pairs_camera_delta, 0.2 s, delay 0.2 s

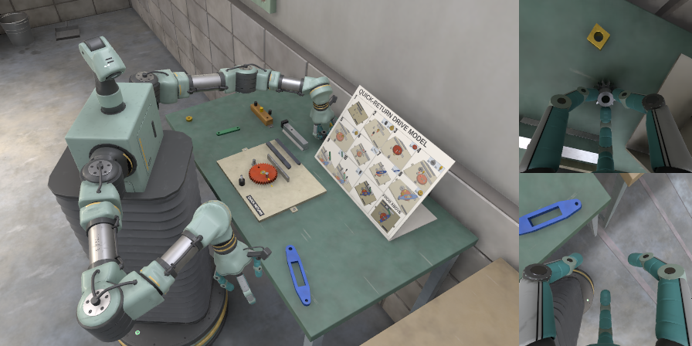R -33 288 1025, 30 78 54, -64 59 -50, 75, tips 0 -46 147, 39 23 146, -39 22 146. L 263 -166 1654, 18 61 77, 97 3 -24, 24, tips 0 20 146, 17 -10 146, -18 -10 146. Base. Camera 1057, -1 -72 -70

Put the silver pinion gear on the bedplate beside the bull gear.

R: position x=+0 y=+0 z=+0 grip=+1 thumb thumb_x=+0 thumb_y=+0 thumb_z=+0 index index_x=+0 index_y=+0 index_z=+0 middle middle_x=+0 middle_y=+0 middle_z=+0 | L: position x=-10 y=-48 z=-54 rotation rx=-0.2 ry=+0.4 rz=+0.7 grip=-19 thumb thumb_x=+0 thumb_y=-7 thumb_z=-2 index index_x=-7 index_y=+7 index_z=-4 middle middle_x=+9 middle_y=+4 middle_z=-3 | base forward=+0 left=+0 turn_left=+0.0
